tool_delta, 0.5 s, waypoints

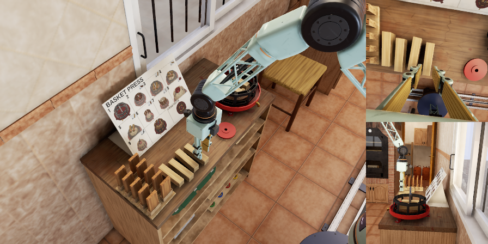R 73 1112 735, 0 100 0, 64 0 77, 36. Camera 2051, -1 78 63, 100 1 0

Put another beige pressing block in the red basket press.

R500500527500500500500
